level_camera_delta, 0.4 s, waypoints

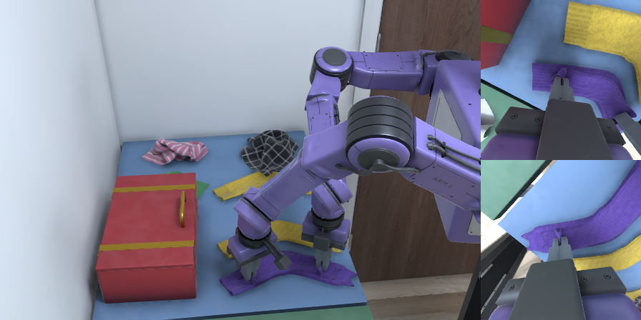R 171 863 835, 1 100 1, -93 0 37, 4. L 3 863 809, -9 98 15, 87 0 50, 3. Base. Camera 890, -1 57 82, 100 2 0

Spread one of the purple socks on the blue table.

R501506496500500500497 L501506497500500500497 B500500500
